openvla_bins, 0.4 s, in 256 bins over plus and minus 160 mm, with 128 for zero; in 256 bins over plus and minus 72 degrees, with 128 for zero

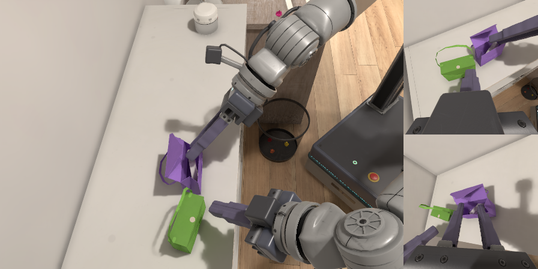R -12 25 560, -61 68 41, 16 -40 90, 28. L 27 119 496, -60 3 80, 51 -75 41, 0. Camera 1615, -10 -53 -85

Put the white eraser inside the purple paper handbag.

134 123 124 127 125 130 89 128 128 128 128 128 128 0
